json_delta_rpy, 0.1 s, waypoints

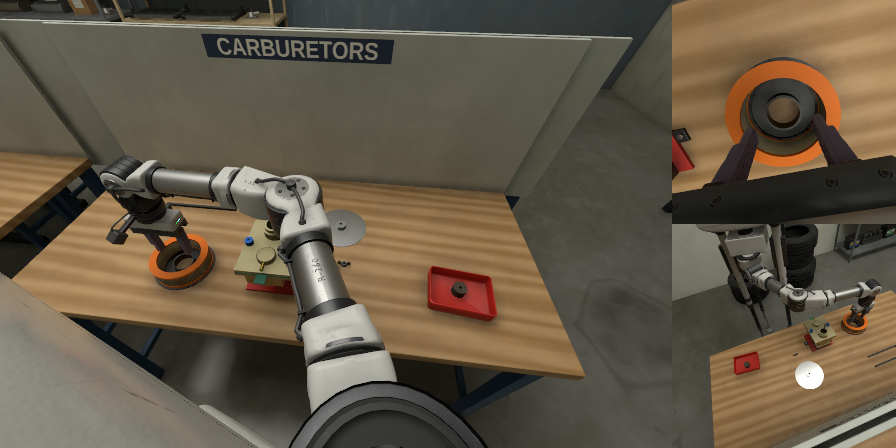R 456 598 78, -1 1 -100, -32 95 1, 65. Base. Head 26 47. Camera 242 35 635, 61 30 -73, 44 -90 0

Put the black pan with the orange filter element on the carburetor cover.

{"arm": {"position": {"x": 0.0, "y": 0.0, "z": -45.0}, "rotation": {"roll": 0.1, "pitch": 0.1, "yaw": -1.0}}, "base": {"forward": 0.0, "left": 0.3, "turn_left": 0.0}, "head": {"pan": 0.1, "tilt": 0.0}}
